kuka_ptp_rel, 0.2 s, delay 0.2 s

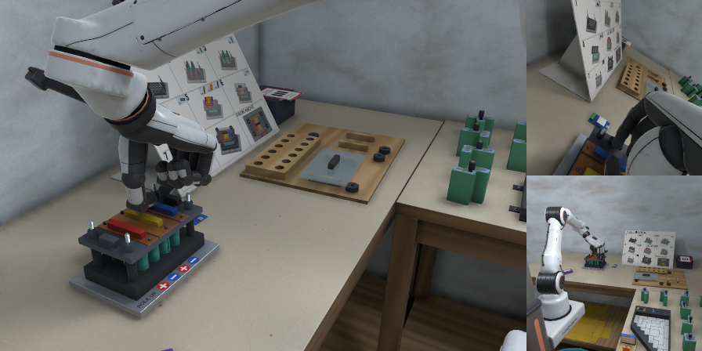R joints -16 26 88 -64 86 93, 681 37 97, 11 2 -99, 8 -100 -1, 3, tips 24 49 155, 25 85 156, 9 61 100, -14 59 89, -31 57 80. Torso joints 395. Base. Camera 173 497 469, 51 -74 -44, -83 -56 0

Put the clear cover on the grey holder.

PTP_REL {A1 6.47, A2 -5.34, A3 6.51, A4 6.12, A5 -12.24, A6 -9.79}
GRIP(2.9)
SET_middle({middle_x 0.3, middle_y -0.3, middle_z 1.6})
SET_ring({ring_x 0.0, ring_y -0.4, ring_z 1.6})
SET_little({little_x 0.2, little_y -0.7, little_z 1.6})
